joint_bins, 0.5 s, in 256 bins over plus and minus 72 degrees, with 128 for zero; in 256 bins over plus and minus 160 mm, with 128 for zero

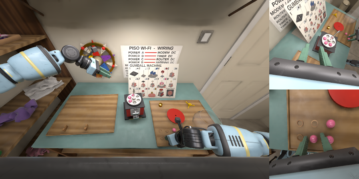R joints 66 59 -99 131 29 -66 70, 315 -221 23, 32 10 -94, 27 -96 -1, 38. L joints 104 45 -91 82 120 -53 -43, 589 165 305, 24 -67 -70, -94 -34 0, 30. Torso joints 499. Base. Head 0 44. Camera 120 0 628, 72 0 -70, 0 -100 0

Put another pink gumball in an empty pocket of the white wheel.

128 128 128 129 129 127 128 41 128 128 128 128 128 128 128 70 128 128 128 128 128 128
